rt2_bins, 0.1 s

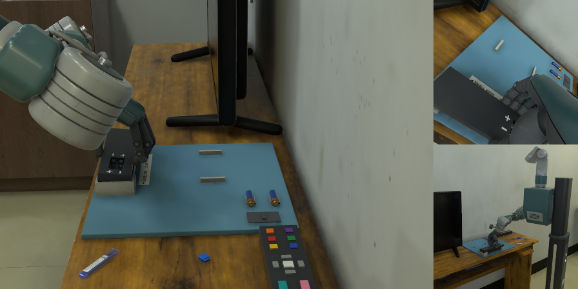R 399 14 52, -12 6 -99, 97 -23 -13, 52, tips 15 10 124, 21 76 125, 4 76 125, -13 76 122, -27 88 110. Base. Camera 253 -1047 516, 27 88 -39, 95 -30 -1

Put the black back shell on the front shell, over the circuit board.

0 128 127 127 126 125 128 157 128 128 128 128 128 128 128 128 128 128 128 128 128 128 128 128 128 128
